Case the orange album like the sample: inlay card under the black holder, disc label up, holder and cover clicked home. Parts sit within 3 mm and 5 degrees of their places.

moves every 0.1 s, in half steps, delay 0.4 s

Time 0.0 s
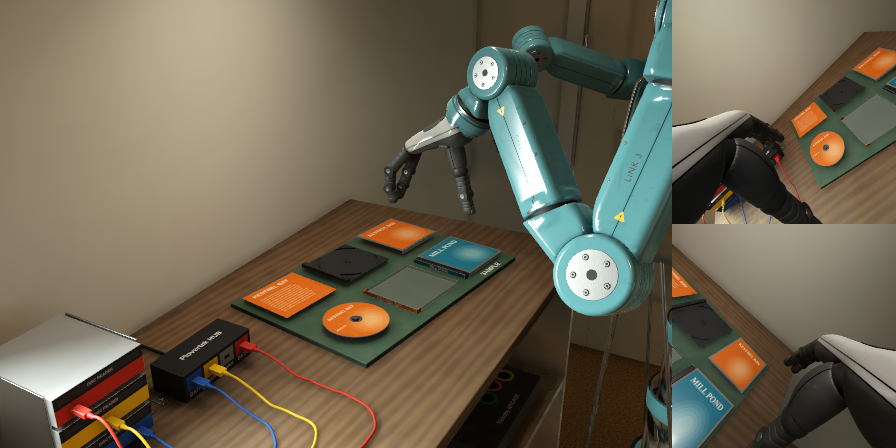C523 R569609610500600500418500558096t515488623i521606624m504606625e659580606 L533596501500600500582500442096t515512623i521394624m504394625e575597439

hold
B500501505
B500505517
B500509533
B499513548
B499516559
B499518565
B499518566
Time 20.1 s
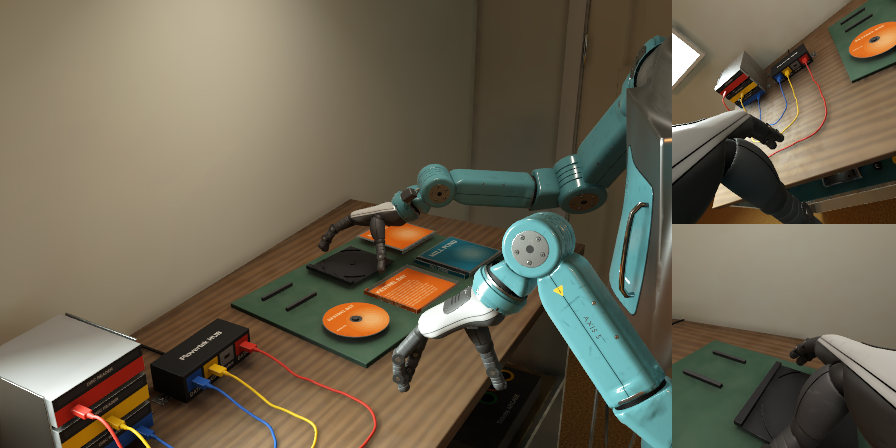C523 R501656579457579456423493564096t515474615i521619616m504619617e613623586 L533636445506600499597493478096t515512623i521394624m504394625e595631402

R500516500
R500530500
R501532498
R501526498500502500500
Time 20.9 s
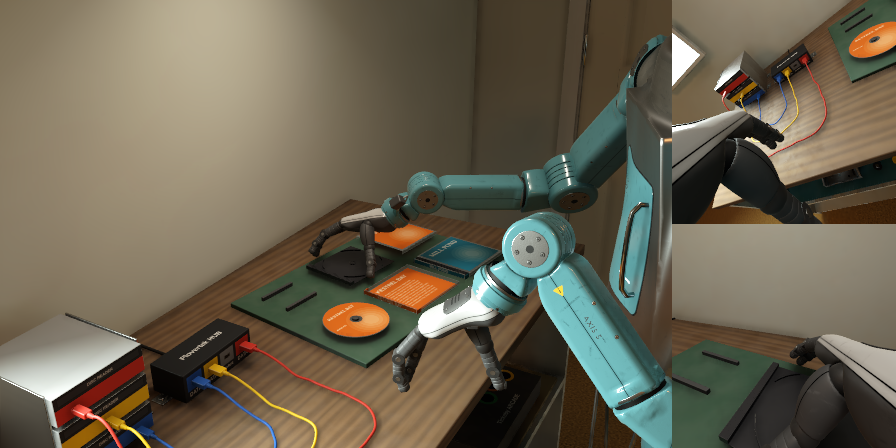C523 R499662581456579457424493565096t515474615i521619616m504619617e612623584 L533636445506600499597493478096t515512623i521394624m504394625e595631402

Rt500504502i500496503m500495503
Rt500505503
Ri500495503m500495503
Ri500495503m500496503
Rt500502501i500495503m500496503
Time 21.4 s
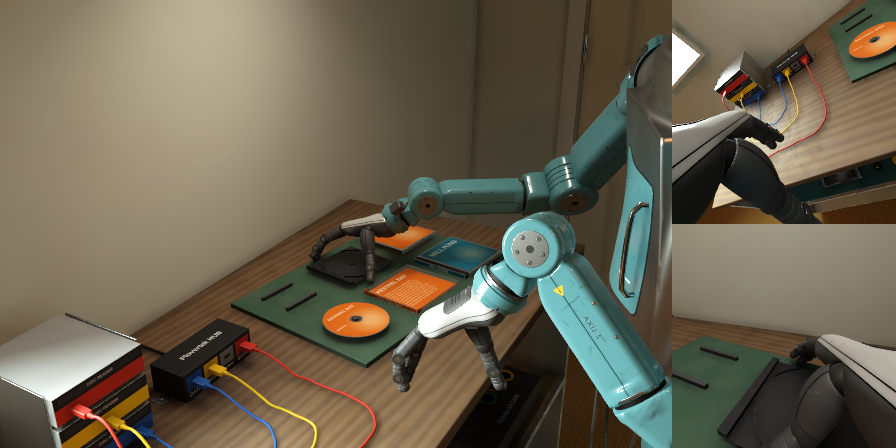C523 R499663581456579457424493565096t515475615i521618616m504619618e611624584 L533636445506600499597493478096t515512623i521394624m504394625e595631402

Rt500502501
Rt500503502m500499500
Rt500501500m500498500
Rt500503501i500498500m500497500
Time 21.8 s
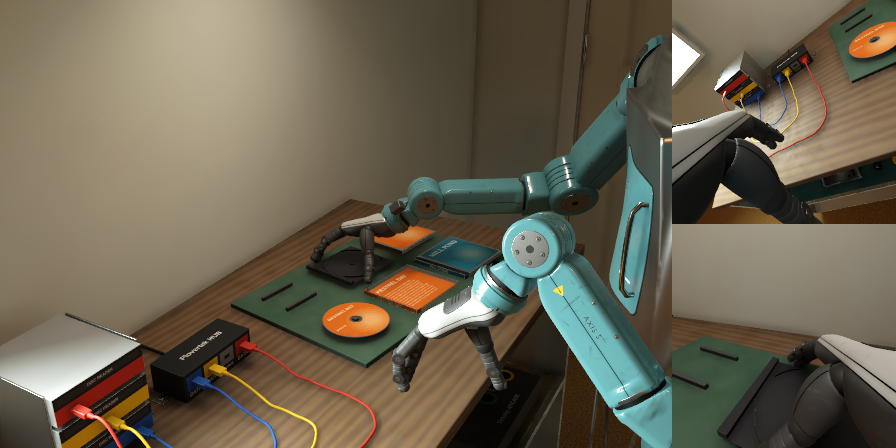C523 R499663581456579457424493565096t515479618i521612620m504613622e611624584 L533636445506600499597493478096t515512623i521394624m504394625e595631402

R500502500
Rt499505502i500497502m500496502
Ri500498501
hold
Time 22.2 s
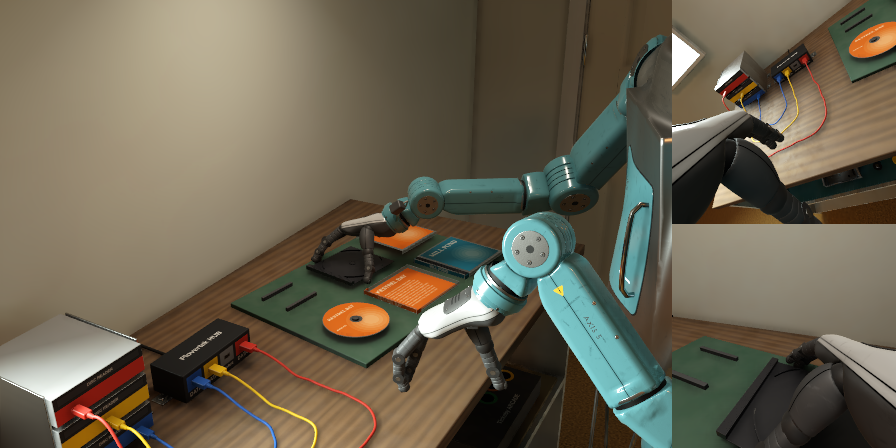C523 R499663581456579457424493565096t516480619i521609622m505612622e611624584 L533636445506600499597493478096t515512623i521394624m504394625e595631402

Ri500498501m500494502
hold
R500500500
R500490500
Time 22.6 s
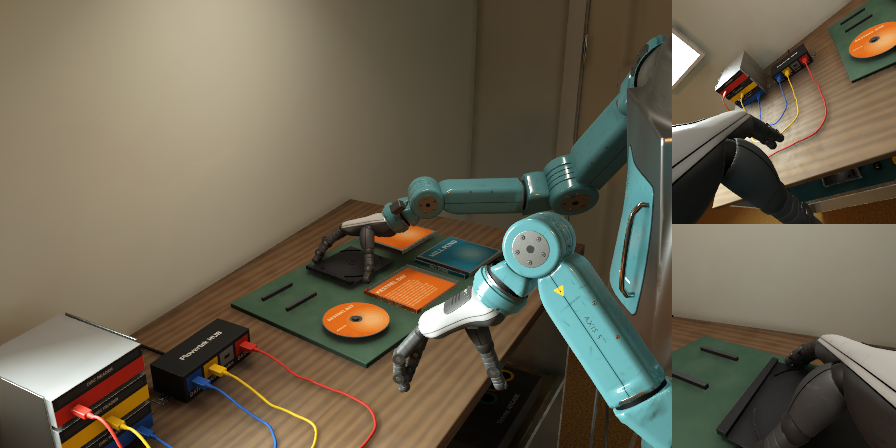C523 R499663581456579457424493565096t516482620i521606623m505613623e612623584 L533636445506600499597493478096t515512623i521394624m504394625e595631402

R503476497
R519466487
R541468473501498498500
R563482458
R577498447e573518494
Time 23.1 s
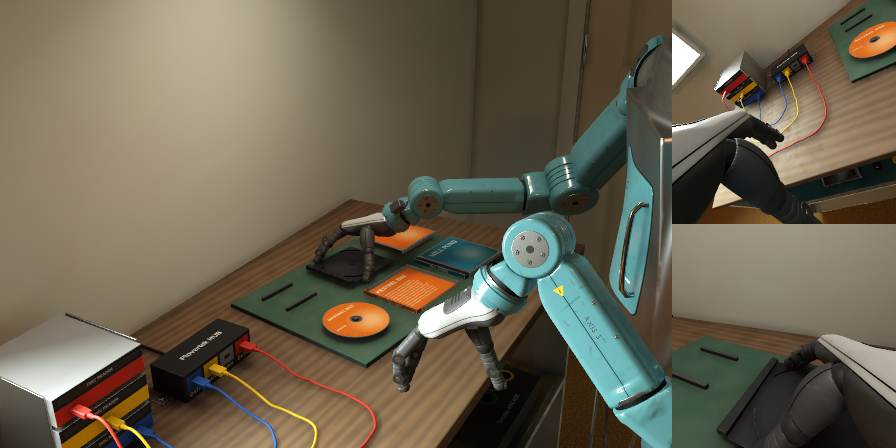C523 R499662581456579457424493565096t515482620i521606624m504613623e612623584 L533636445506600499597493478096t515512623i521394624m504394625e595631402

R584506442500498500500
R584506442
R573506450501498498500
R558504460501498498500t498502500m500494501
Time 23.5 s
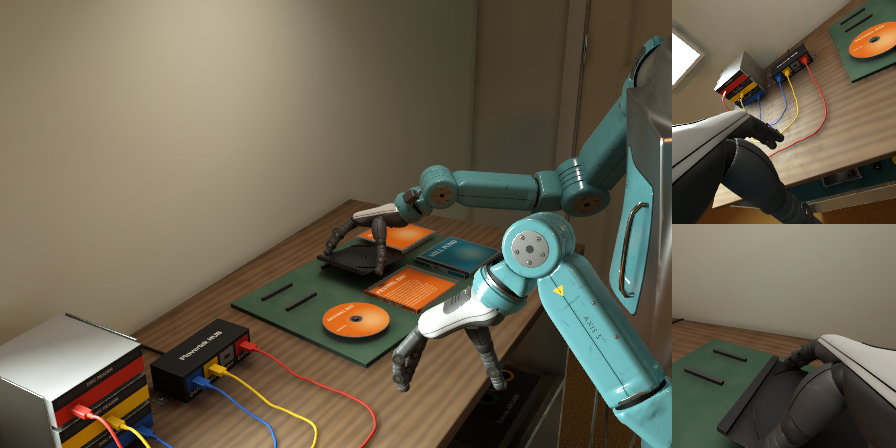C523 R509657574457579457424493564096t515482620i521606624m504613623e624627584 L533636445506600499597493478096t515512623i521394624m504394625e595631402

R532504477
R510502492500498500500
Rt499503501
Rt500503501
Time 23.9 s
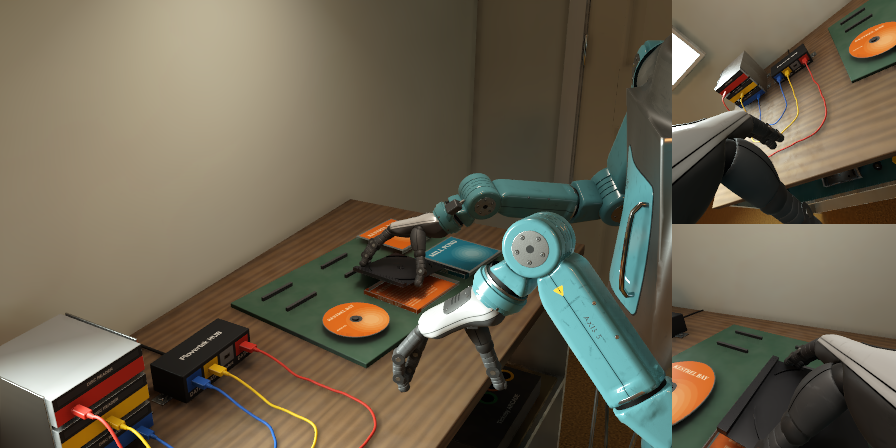C523 R526658563457580457423493564096t515482620i521606624m504613623e638629580 L533636445506600499597493478096t515512623i521394624m504394625e595631402

hold
R499502493
R497504479499502502500
R495508472500502504500
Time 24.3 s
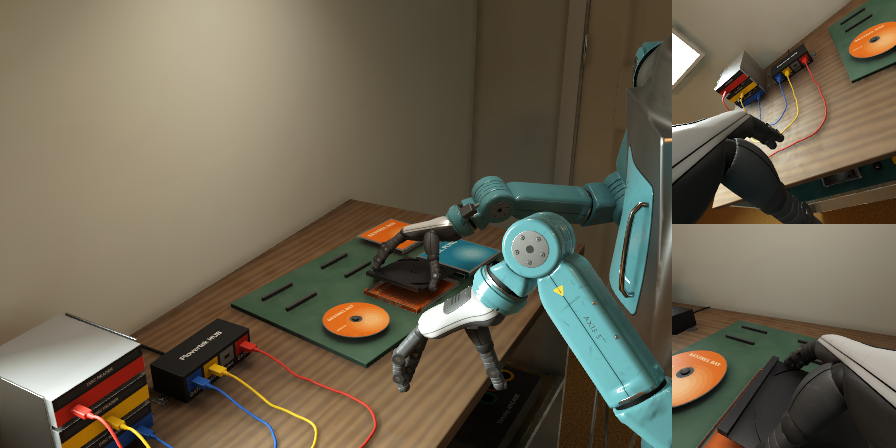C523 R528658561458580457423493563096t515482619i521606624m504613623e640629580 L533636445506600499597493478096t515512623i521394624m504394625e595631402

R496510474
R500514487500502500500
R502516496
R500514500
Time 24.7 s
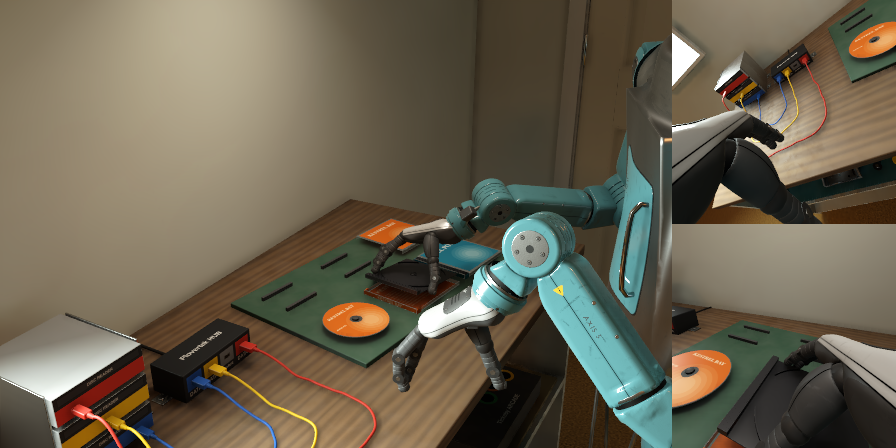C523 R528659557456579457423492563096t515482619i521606624m504613623e640631576 L533636445506600499597493478096t515512623i521394624m504394625e595631402

R500506500
hold
hold
Rt498502501m500496501
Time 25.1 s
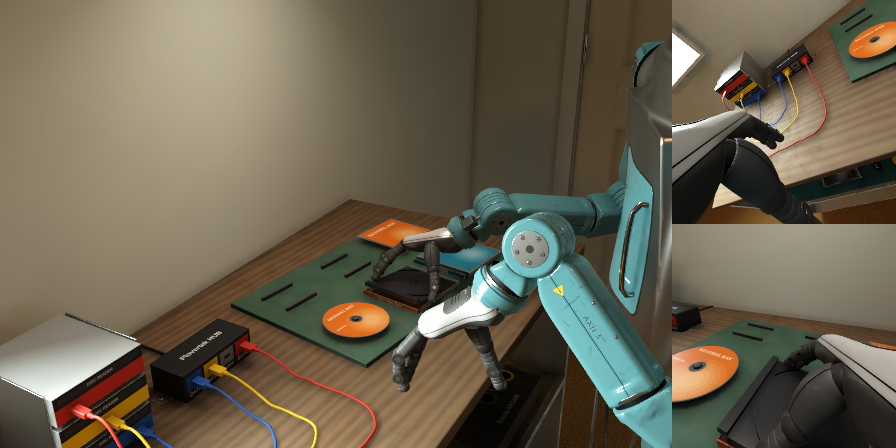C523 R528662556456579457424492564096t515482619i521606624m504613623e640632573 L533636445506600499597493478096t515512623i521394624m504394625e595631402

Rt499501500m500499500
Rt500499500m500501500
Rt500499499i500502499m500501499
Rt500498499i500503499m500502499
Rt500497499i500504498m500502498
Rt499495497i500507496m500505496
Ri500508495m500503497
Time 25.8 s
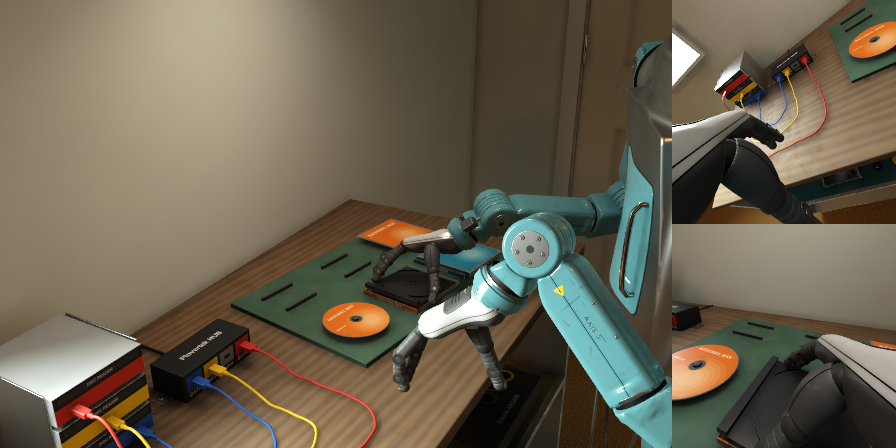C523 R528662556456579457424492564096t516481619i521606624m504614622e640632573 L533636445506600499597493478096t515512623i521394624m504394625e595631402

Rt499499499
Rt500501500
Rt500501500i500502499
hold
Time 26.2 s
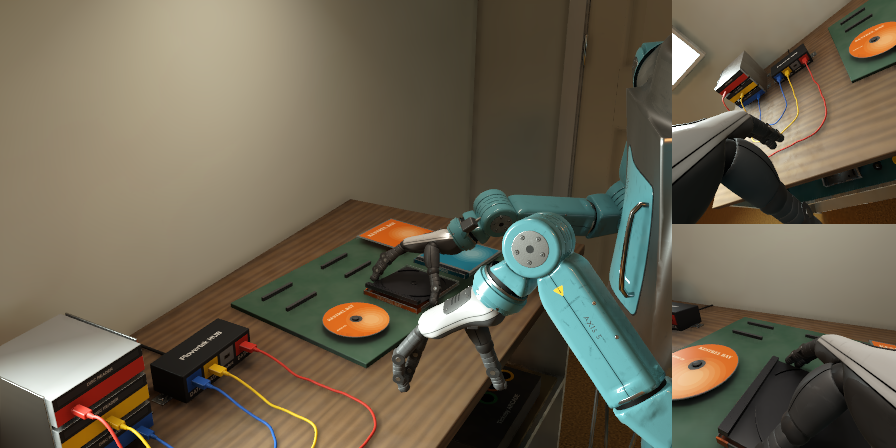C523 R528662556456579457424492564096t515476617i521611621m504618619e640632573 L533636445506600499597493478096t515512623i521394624m504394625e595631402

hold
R506484507503498497500t500505504i500494504m500494504 L497502525503504499500t500495501i500505501m500506500
R514472517507498494500t500511507i500489507m500488507 L495504555505510498500t500489501i500511501m500511500
R522476528510498492500i500487507m500487506 L491506582507514499500t500492501i500509501m500512500
R529488533512498488500t500509504i500486504m500487503 L490506594510516498500t500494500m500505500
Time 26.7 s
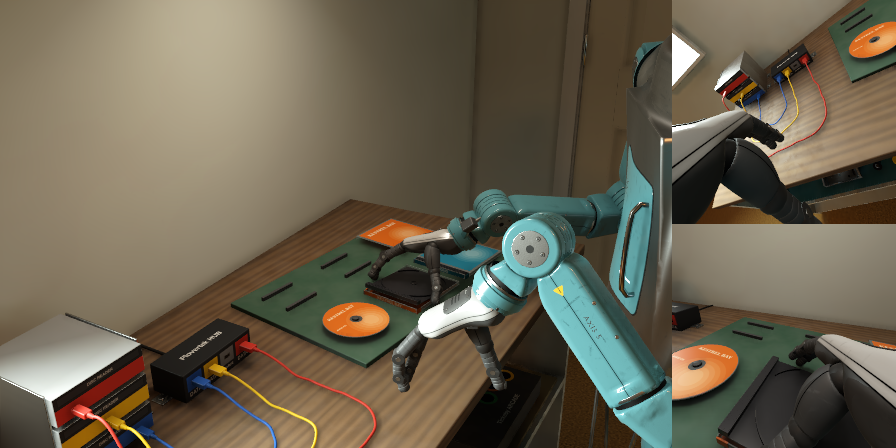C523 R528662556456579457424492564096t515477616i521617618m504618618e640632573 L533636445506600499597493478096t515512623i521394624m504394625e595631402

R532492537513496486500t500510502i500489502m500489501 L489506601512516499500t500499500
R533494537514496484500t500505501i500498500m500494500 L489506601512518499500t500486501i500509501m500504500
R533496537514496484500t500502501i500499500m500496500e509474542 L488506602512518499500t500498500i500501500m500502500e466496546
R532496537513496486500t500502500i500499500m499500500e510474540 L488506602512518499500t500491500i500504500m500503500e456490535
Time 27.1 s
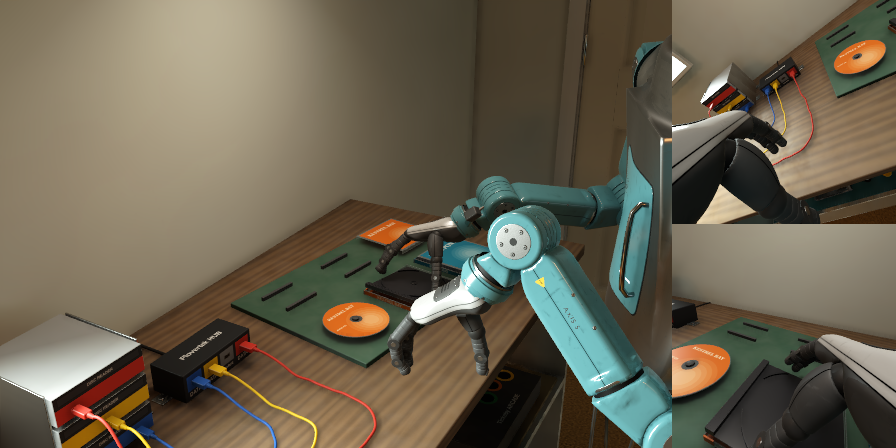C523 R533657562462585463422492562096t515488623i521600625m505603625e641630579 L531637463508600504594493468082t515502624i521405626m504405625e589633411

R528502535512498488500t500509502i500493501m500498500e511478534 L489506601512516499500t500504499i500498499m500501500e449484525
R524508529511498490500t500503500i500499500m500499500e509482524 L489508601512516497500m500501500e447480524
R514506517508498493500t500501500e506490511 L489508601512518497500m500499500e443472520
Re501496503 L489508601512518499500m500499500e437464517
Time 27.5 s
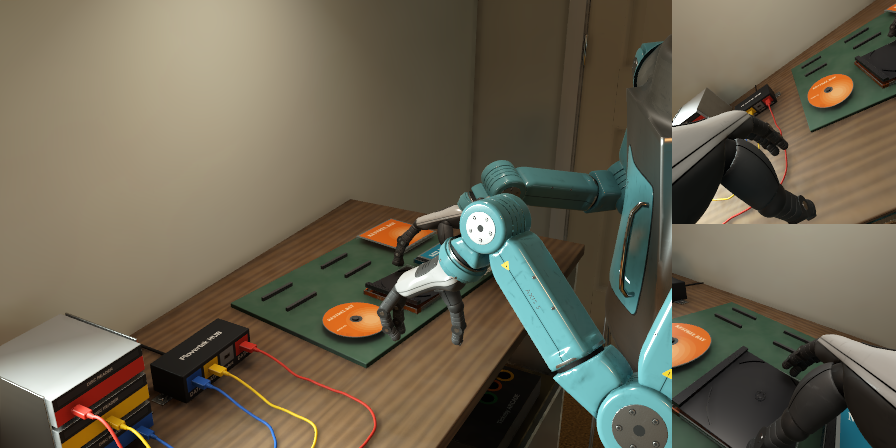C523 R540657570473592471420495559089t515494624i521598625m504598625e644625587 L529638485510599510589495456071t515494625i521409626m504408625e581632421

L488510598512516499500e434460518
L487512595512516499500e449466529
L487516591512516497500e472478547
L489520587512514499500e488488556
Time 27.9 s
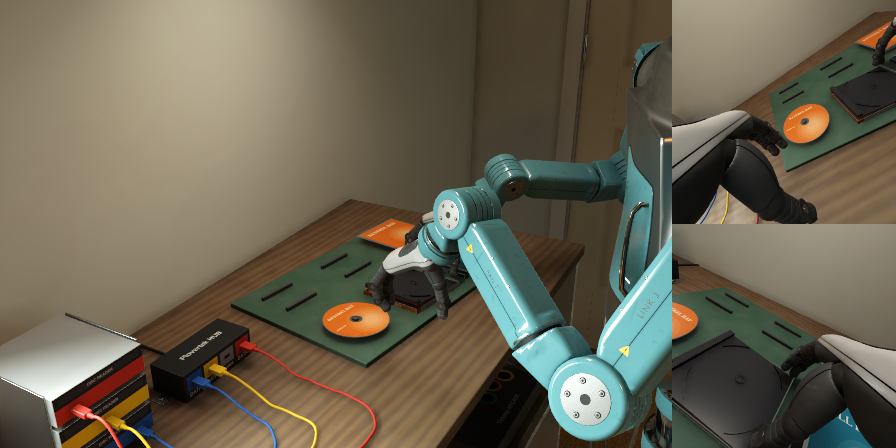C523 R543658574477594475419495558085t515497625i521597625m504597625e645622590 L526640507513598516583497444076t515498624i521408625m504407625e569626426

L490526584510514498500
L491530582510514498500
L491534577510512498500
L493536574509512500500e493478549
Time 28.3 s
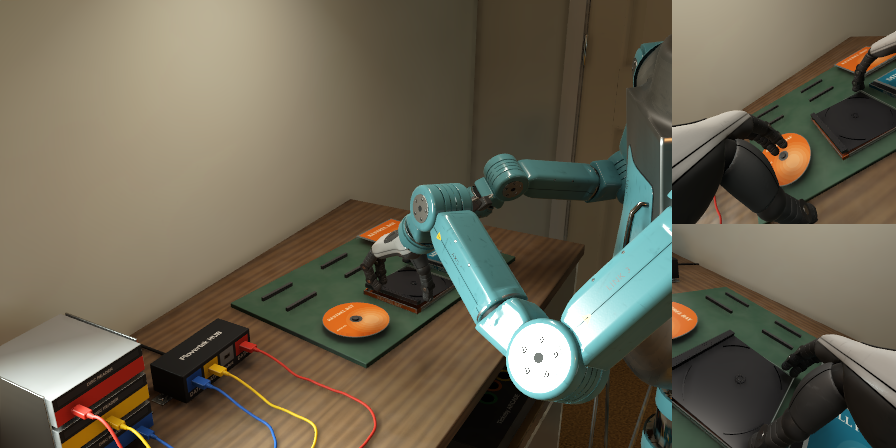C523 R543658574477594475419495558085t515497625i521597625m504597625e645622590 L524644526517596521576500435076t515499624i521408625m504407625e561621435

L492534567509510500500e480468539
L492530556507508499500e476466533
L494518532e486478520
hold
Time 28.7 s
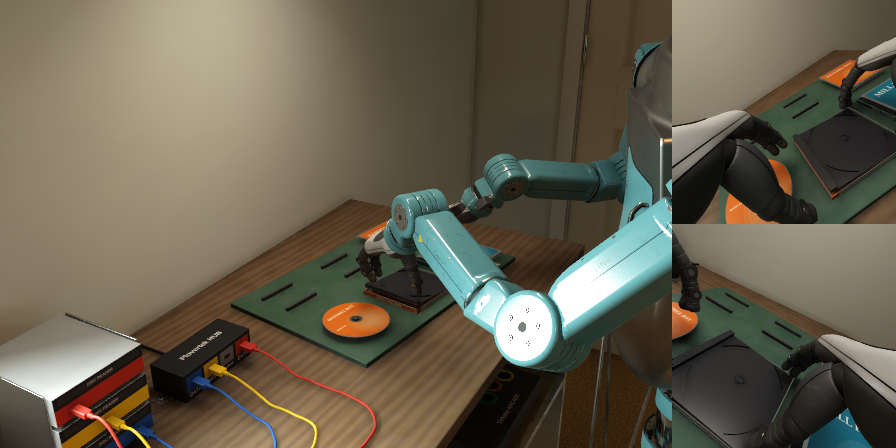C523 R543658574477594475419495558085t515497625i521597625m504597625e645622590 L523651543521595524569503428076t515499624i521408625m504407625e560617447

L500500500502500501500
hold
R500500500
R500504500 L498506499
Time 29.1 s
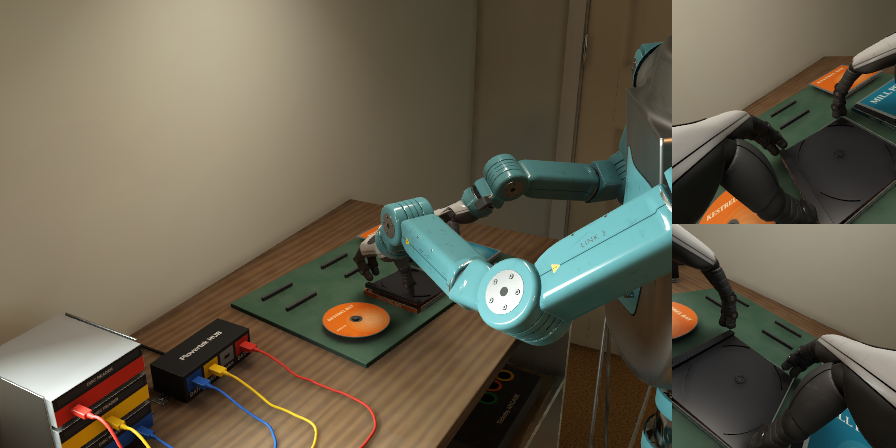C523 R543658574477594475419495558085t515497625i521597625m504597625e645622590 L522654549522594526567504426076t515499624i521408625m504407625e557612452

R501514498 L500514500502500501500e498500495
R499518497498500499500 L500520500e496498494
R498512499 L500520500e495498496
R500506500 L500516500e495496498
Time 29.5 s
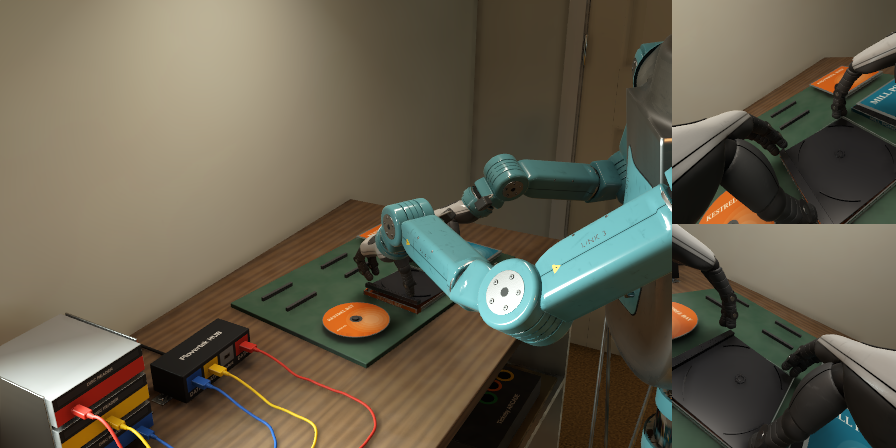C523 R543658574477594475419495558085t515497625i521597625m504597625e645622590 L522655549521594526567505426076t515499624i521408625m504407625e557613452

L500514500e495496498
R500504500m499500500 L500512500501500498500e497496497
hold
Rm499500501
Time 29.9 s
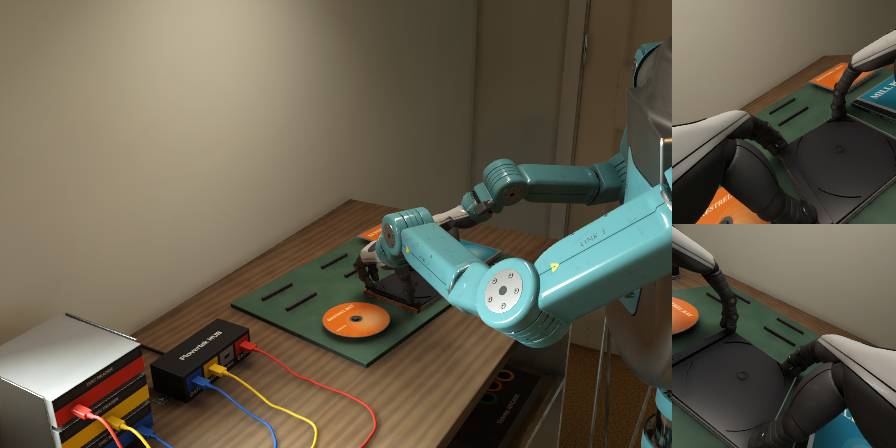C523 R543661573477594475419496558085t515497625i521597625m505597625e645623590 L521658549521594527567506426077t515499624i521408625m504407625e556612451

Lt499499501
hold
Lt499498501
R500506500 L504512502
Rm499501500 L504518502i500502500m500501500e500500500
L504520502t500490501i500507501m500504500e496498498
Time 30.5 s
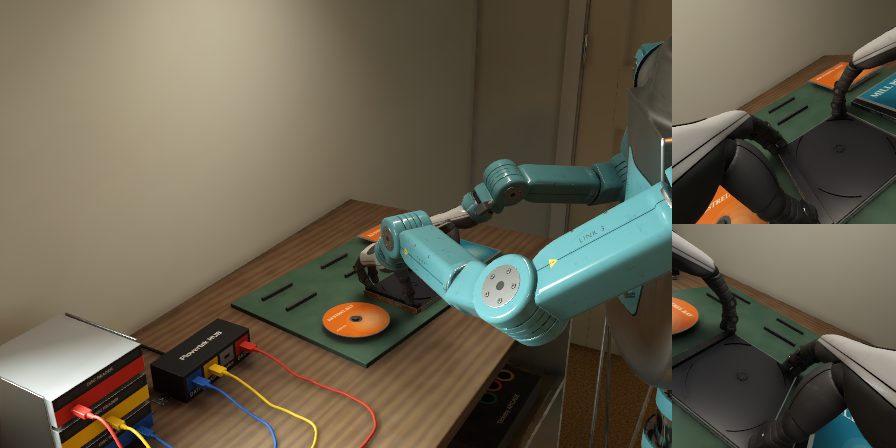C523 R543660573477594475419495558086t515496625i521597625m504597625e645623590 L521658549522594527567506426077t515499624i521408625m504408625e555611451

R500508500 L504520502t501480500i500513501m500507500e498498499
L504518502t501475499i500515500m500508500e501502498
Lt501479500i500508500m500506500e503504499
Rm500501501 Lt501488500i500499500m500501500
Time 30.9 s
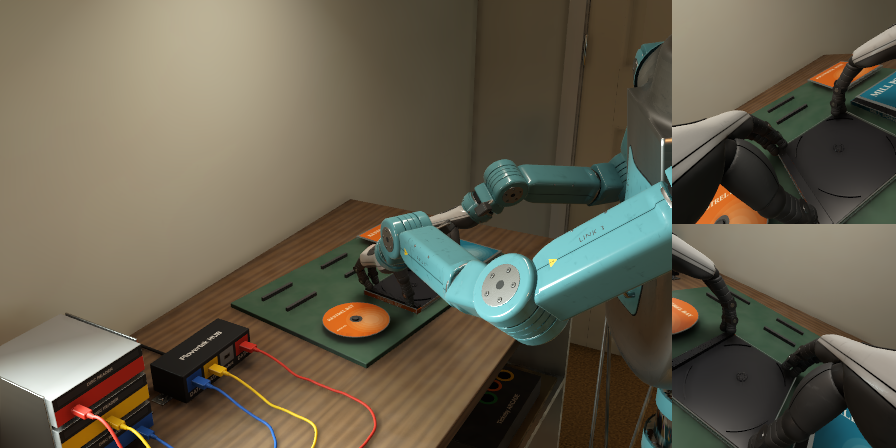C523 R543660573476594475419495558086t515496625i521597625m504597625e645623589 L521659549522594527567506426076t515499625i521409625m504408625e554610451

Lt501496500i500493500m500497500
Lt500504499i500492499m500499500
Lt500511499i500489499m500494500
R500508500 Lt500513499i500491500m500494500
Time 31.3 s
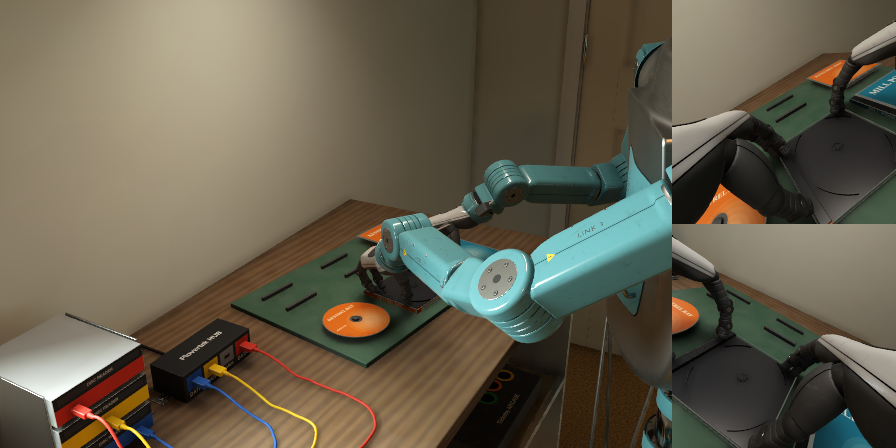C523 R543661573476594475419495558086t515496625i521597625m504598625e645623589 L522660549523594527567505426055t515488625i521422626m504415625e553609451

Rm500501500 Lt500514499i500494500m500493500
R500510500t501500499 L505518498t501514499m500495500e502502496
Lt501512499
Lt501510499
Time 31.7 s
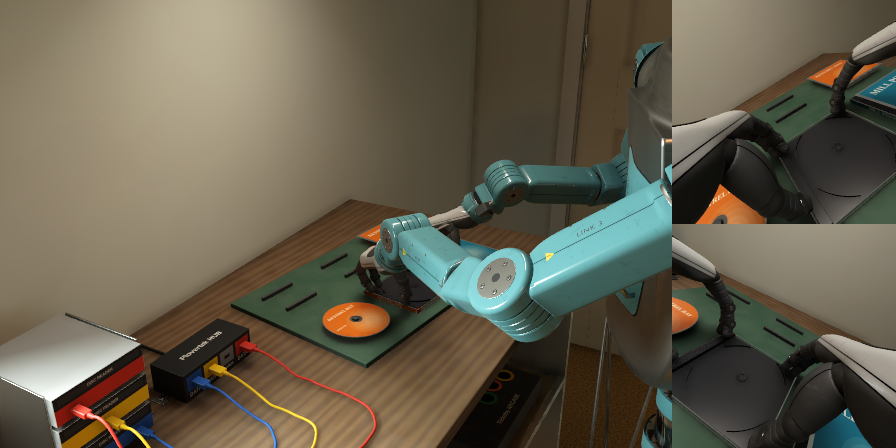C523 R543661573476594475419495558086t515496625i521597625m504597626e645623589 L521660549522594527567505426067t515491624i521410625m504410625e553609451

Rt500501500
Rt500501501 Lt500504499m500498501
R500506500 L503514499t500493501i500504500m500502501
R500498500 L503506499500500500500t500479502i500511501m500506501
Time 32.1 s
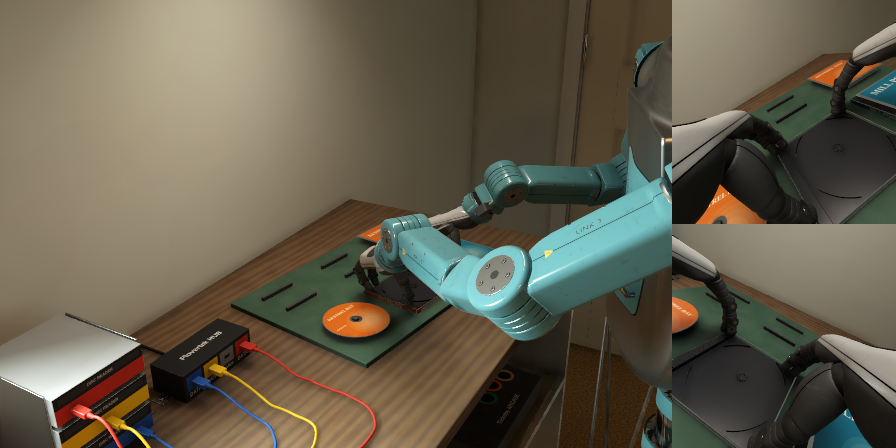C523 R543661573476594475419495558086t515496624i521597625m504597625e645623589 L521660549522594527567506426079t515502624i521408625m504407625e553609451

R500490500 L503494499t501468500i499517500m500510500
R498480499 L503480499i499513500
R500474500m500499500 L502470501t499507499i500491499m500497500
R500482500 L500476500t499520500i501485500m500492500
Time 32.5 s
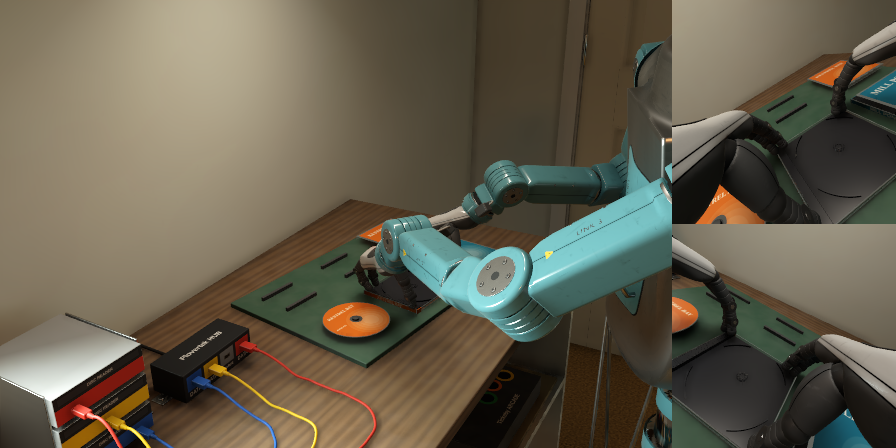C523 R543661573477594475419496558086t515496624i521597625m504598625e645623589 L521660549522594528567506426078t516502624i521412626m504407625e553609450

R500494500
hold
R500500500
hold
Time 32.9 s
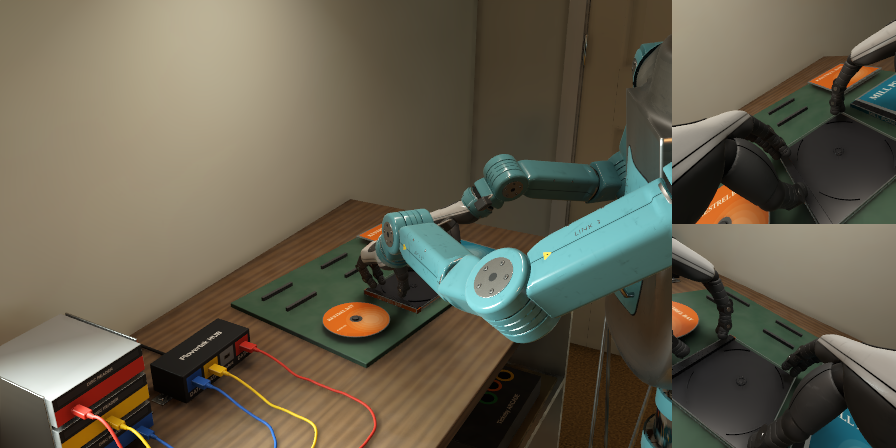C523 R543657573477594475419496558086t515497625i521597625m504598625e645622591 L522656549522594527567506426056t516485625i521417626m504413625e552608449

R493496492499500502500t500495500i500505500m500505500 L501492487497498501500
R478492477496500505500t500489498i500511498m500510499 L503478464496494500500
R461490456492500507500t500485495i500514495m500515496 L505462441495490502500
R445496437490500508500t500485492i500516491m500517492 L508452420493486501500
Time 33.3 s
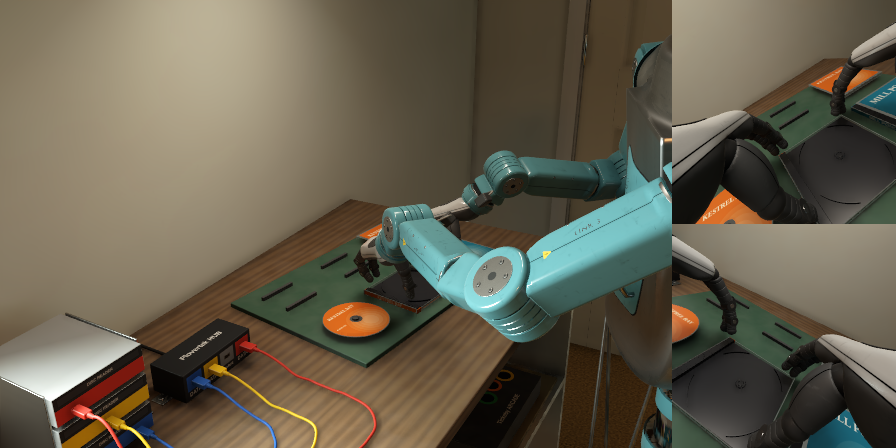C523 R543656573477594474419496558086t515496625i521597625m504598625e644622591 L522655549522594527567506426076t515499624i521408626m504407625e552608449

R435504426488502512500t501487492 L512450407491484500500
R432506423487502514500t499493495m500507495 L512458398488484501500e489494414
R430504422487502514500t498496497i500503498m500503498 L512470393488484501500e493492413
R430506422487502514500t499498498 L512482391488482501500e503494416
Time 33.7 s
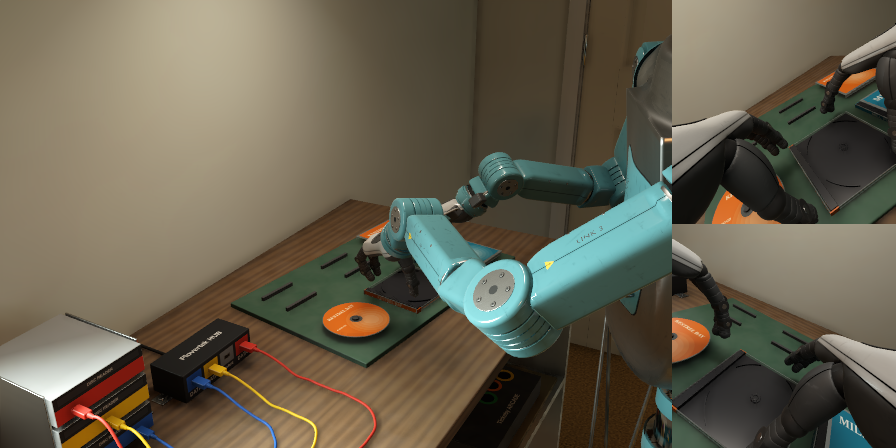C523 R533655563472591469419495559096t516479619i521614619m504615620e638627585 L523646535518595525573504432076t515499624i521408626m504407625e550609438

R430506422487502514500t500499499 L513492389487482500500
R432506423485502513500t501500500e449508444 L511496389487482500500
R438504428488500512500e447500467 L511498389487482500500
R446504440491500511500e450492488 L513500389487482500500
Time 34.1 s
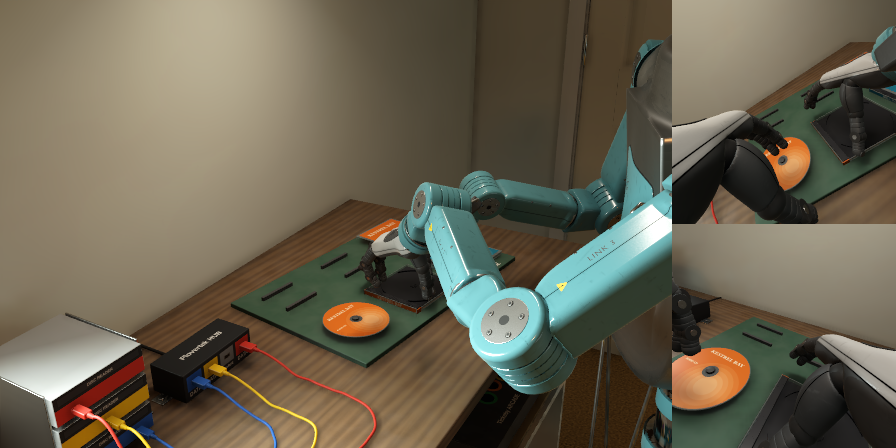C523 R520656548464585462421493560096t514474615i521619616m504620617e626633571 L525641515514597520580501441076t515499624i521408626m504407625e549609420

R462504458492502507500e463492499 L513500389488482501500
R482502481 L511500389488480501500
L511500395488482501500
L510500412488486501500
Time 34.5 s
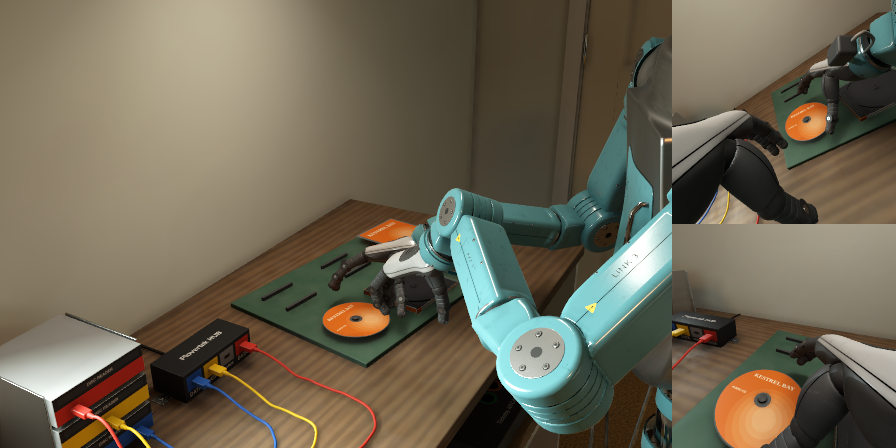C523 R506657531456577454422492562096t515474615i521619616m504620617e615633563 L528640489510599513588497454076t515499624i521408626m504407625e554607402

L507500437491490500500
L503500470
R500500500
hold
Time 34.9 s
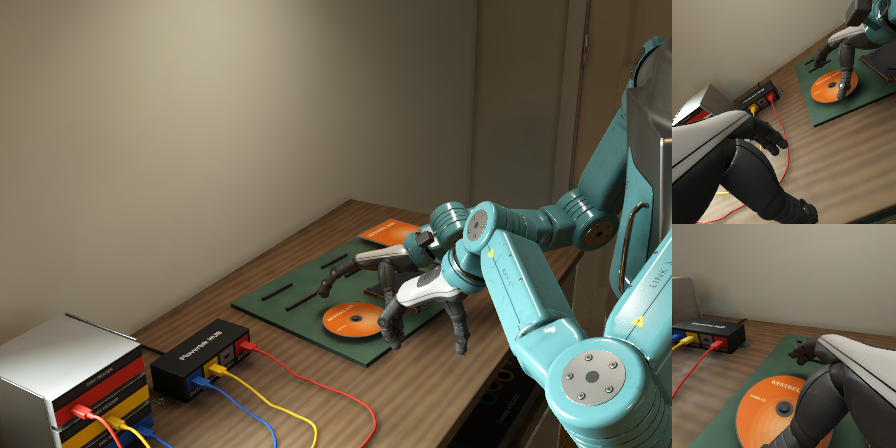C523 R504657530455576454422492562096t515474615i521619616m504620617e613633563 L530640468508599506593495465076t515499624i521408626m504407625e561602385

hold
R500512500 L500500500
R500524500
R500528500e503500503
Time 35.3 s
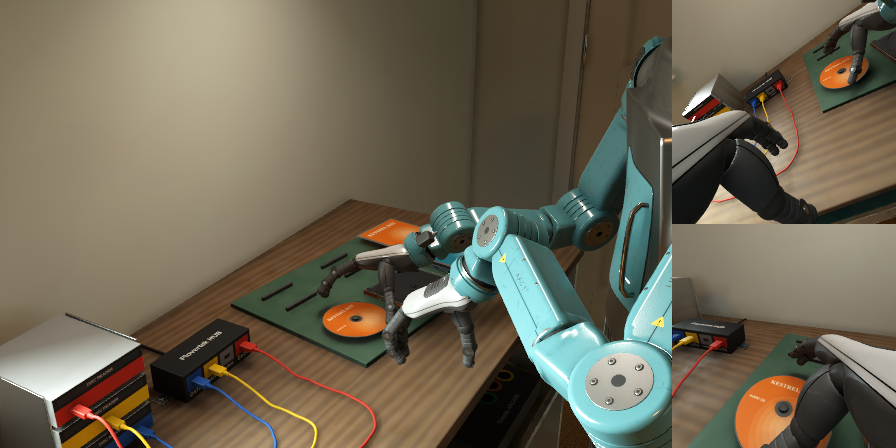C523 R504657530455576454422492562096t515474615i521619616m504620617e613633563 L531640466508600506594494466076t515499624i521408626m504407625e562600383

R500524500e500496509
R500514500
hold
hold
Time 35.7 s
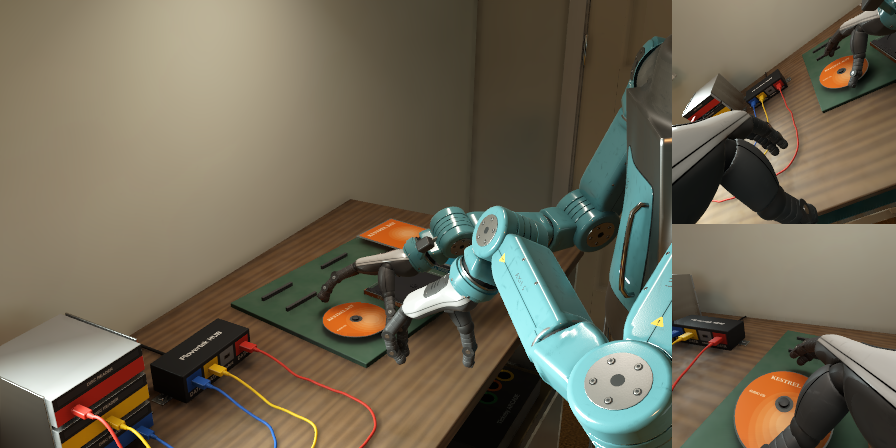C523 R504661530455577454422492562096t515474615i521619616m504620617e614633563 L531640466508600505594494466076t515499624i521408626m504407625e562600383

hold
Rt500502501i500497502m500497502
Rt500505503i500495504m500495504
hold
Ri500494503m500495503
Rt500502501i500496502m500496502
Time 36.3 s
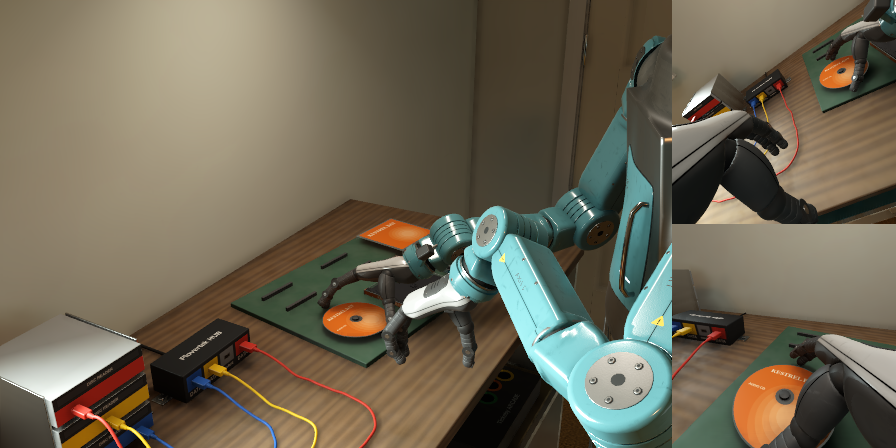C523 R504662530455576454422492562096t515474615i521619616m504620617e613632563 L531640466508600505594494466076t515499624i521408626m504407625e562600383

hold
Rt500502501i500499501m500499500
Rt500503502
Rt500501500i500498500m500498500
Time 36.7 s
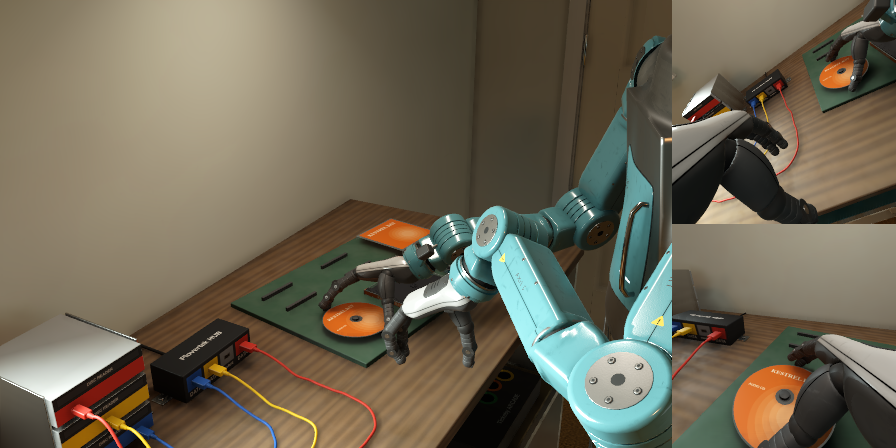C523 R504662530455576454422492562096t515479618i521612620m504614621e613632563 L531640466508600505594494466076t515499624i521408626m504407625e562600383

Ri500498501
Rt500502500i500497501m500496502
hold
Rt500502501i500498501
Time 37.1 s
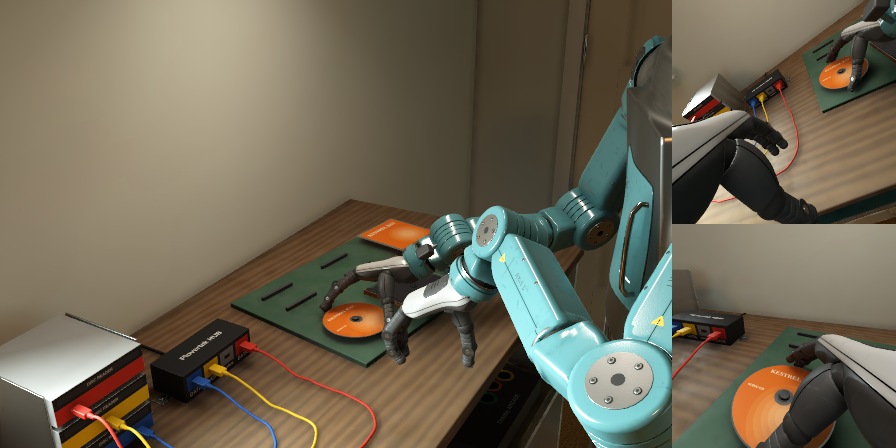C523 R504662530455576454422492562096t515481619i521611621m504613621e613632563 L531640466508600505594494466076t515499624i521408626m504407625e562600383

hold
hold
hold
R500488500
R503476503
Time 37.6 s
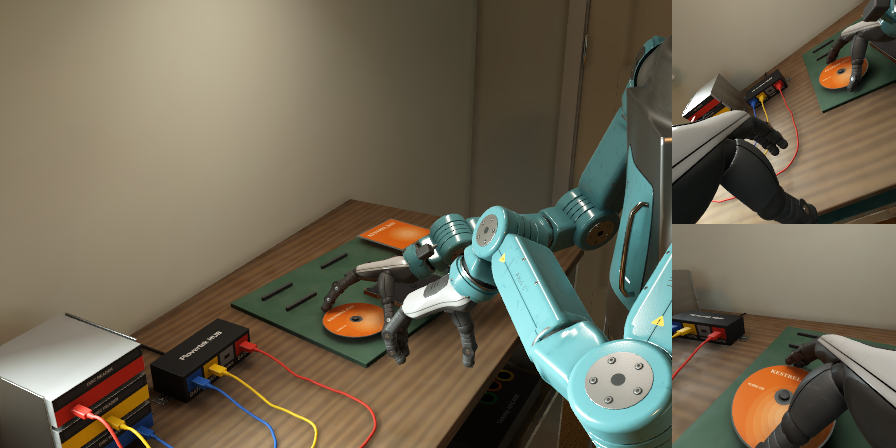C523 R504662530455576454422492562096t516481619i521608623m504613622e613632563 L531640466508600505594494466076t515499624i521408626m504407625e562600383

R513470515501500498500
R526474530504500495500
R543486550507500494500
R556498565510500493500
R562504570510500492500e550486565
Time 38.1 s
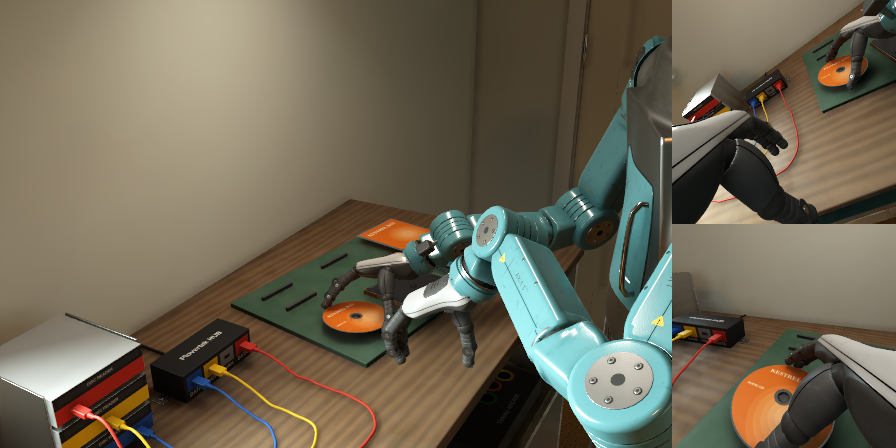C523 R506658531456577454422492562096t516481619i521607623m504613622e614632565 L531640466508600505594494466076t515499624i521408626m504407625e562600383

R562506570509500489500
R561506570509500491500
R559506569510500492500
R552504559510500493500
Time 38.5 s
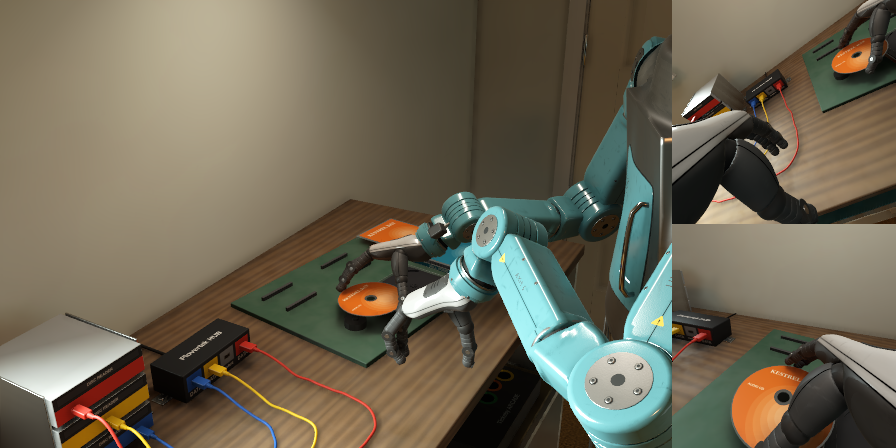C523 R516657544459582459422492562096t516481619i521607623m504613622e623630576 L531640466508600505594494466076t515499624i521408626m504407625e562600383

R540504547507500494500
R521502525
R507500508501500498500t498501500
hold
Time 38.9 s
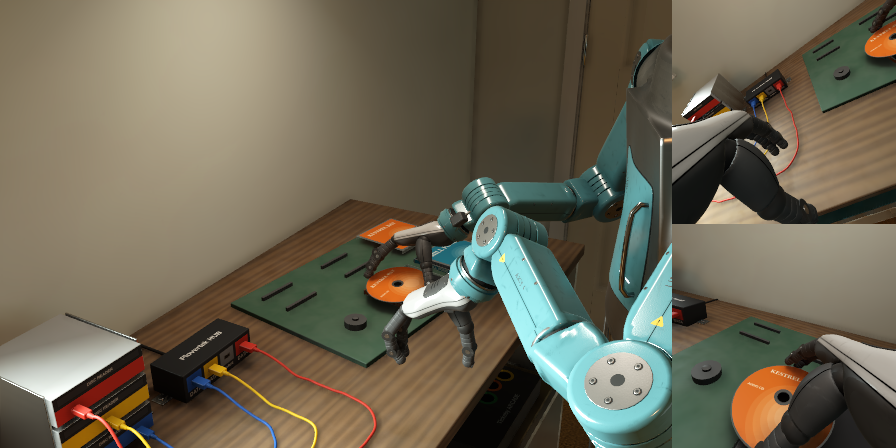C523 R528658557464586464421493561096t516481619i521607623m504613622e634626587 L531640466508600506594494466076t515499624i521408626m504407625e562600383

hold
R505506504503500499500
R507512508504500500500
R506514505504500500500
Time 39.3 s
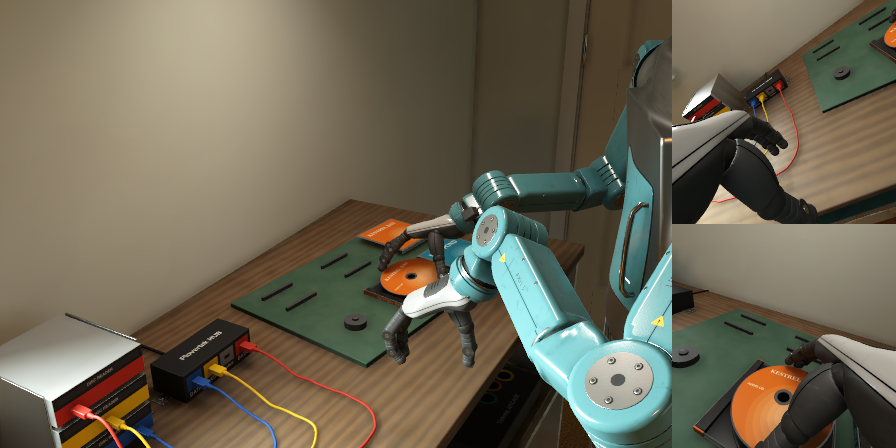C523 R532658561466588466421493561096t515481619i521607623m504613622e636624590 L531640466508600505594494466076t515499624i521408626m504407625e562600383

R502512501503500499500t500502501
hold
R498502499
hold
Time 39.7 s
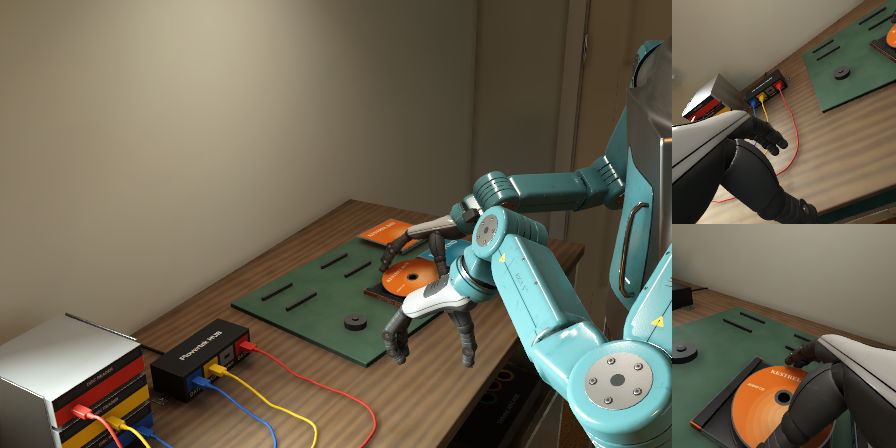C523 R533660562466588468421492561096t514481619i521607623m504613622e637624589 L531640466508600505594494466076t515499624i521408626m504407625e562600383

hold
Rt500501500m500498500
Rt499500500m500500501
Rt500499499i500501499m500501499
Rt500498499i500502499m500502499
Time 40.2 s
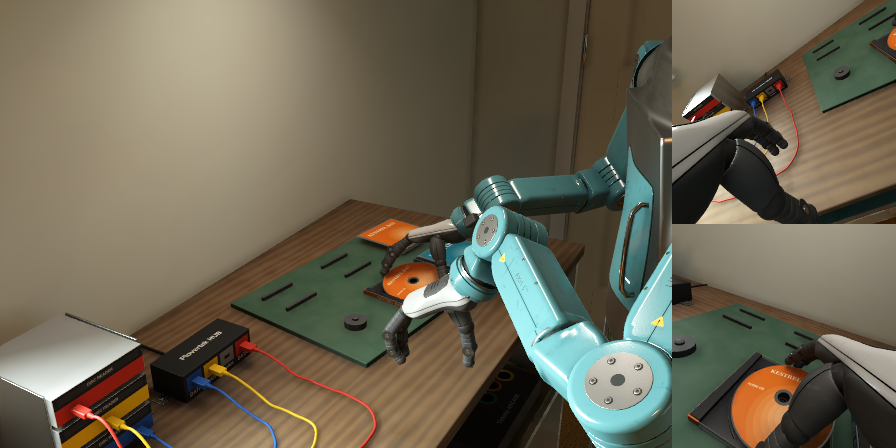C523 R533661562466589468421492561096t515481619i521607623m504613622e637624589 L531640466508600505594494466076t515499624i521408626m504407625e562600383

Rt499497499i500503498m500502498
Rt500497498i500504498m500503498
Rt498497498i500507496m500504497
Rt499499499i500507496m500503498
Rt501499499
